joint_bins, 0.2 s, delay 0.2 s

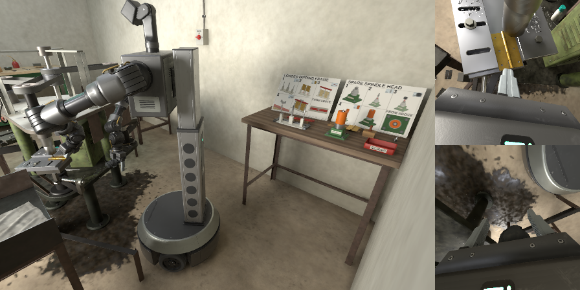R joints 59 13 -122 79 -37 -23 92, 415 -107 529, 7 12 -99, -86 51 0, 81. L joints 68 15 -107 84 -30 -47 -57, 617 53 703, 62 -17 -76, -26 -96 0, 0. Torso joints 688. Base. Camera -327 1132 1330, 5 -90 -44, -100 -6 0

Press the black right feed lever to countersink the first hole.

126 127 128 125 129 129 126 189 128 128 128 128 128 128 128 0 128 128 128 128
